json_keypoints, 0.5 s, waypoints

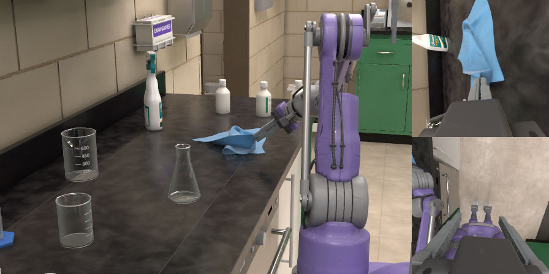R 347 39 370, 0 0 -100, 0 -100 0, 80. L 472 453 55, 28 74 -61, 5 -64 -76, 2. Camera -1242 85 578, 91 28 -29, 29 -96 -2
{"right": {"points": [347.3, 39.5, 489.7, 347.4, 89.5, 369.7, 347.4, -10.5, 369.7]}, "left": {"points": [438.7, 363.6, 128.2, 472.8, 445.6, 46.8, 471.6, 459.8, 63.7]}}

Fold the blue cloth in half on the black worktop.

{"right": {"points": [347.7, 39.7, 489.3, 347.7, 89.7, 369.3, 347.8, -10.3, 369.3]}, "left": {"points": [449.0, 350.0, 99.9, 481.4, 428.3, 12.9, 478.7, 452.1, 41.3]}}
